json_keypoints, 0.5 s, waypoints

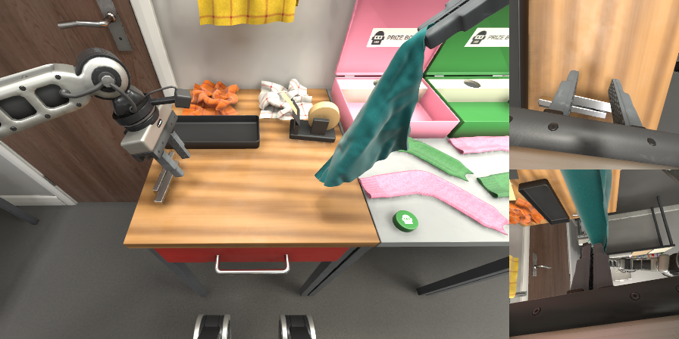R 386 -197 1147, 0 71 -71, -100 -5 -5, 2. L 425 159 876, -1 -29 -96, -100 8 -1, 40. Base. Head 0 52. Camera 115 0 1248, 62 0 -79, 0 -100 0
{"right": {"points": [385.8, -282.1, 1232.0, 396.6, -196.8, 1147.6, 374.9, -197.9, 1146.5]}, "left": {"points": [426.3, 194.5, 990.6, 394.8, 161.7, 875.5, 454.8, 156.7, 876.2]}, "base": [0.0, 0.0, 0.000], "head": [0.000, 0.908]}

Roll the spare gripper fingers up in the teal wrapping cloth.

{"right": {"points": [385.4, -261.3, 1231.2, 395.4, -176.0, 1146.8, 375.5, -177.0, 1145.7]}, "left": {"points": [418.3, 210.0, 994.4, 387.1, 138.5, 898.4, 447.3, 135.9, 899.7]}}
